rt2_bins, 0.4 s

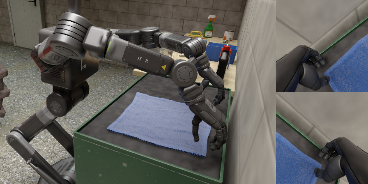R 652 -359 46, -4 0 -100, 100 -4 -4, 30, tips 15 24 124, 21 69 125, 4 69 125, -12 70 122, -28 72 110. L 664 -85 46, -3 0 -100, -99 16 3, 30, tips 15 -24 124, 21 -69 125, 4 -69 125, -12 -70 122, -28 -72 109. Camera 581 -944 438, -22 88 -42, 96 27 7

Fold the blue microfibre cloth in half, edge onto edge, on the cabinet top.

0 127 129 110 128 128 128 175 128 128 128 128 128 128 128 128 128 128 128 128 128 128 128 128 128 109 128 128 128 176 128 128 128 128 128 128 128 128 128 128 128 128 128 128 128
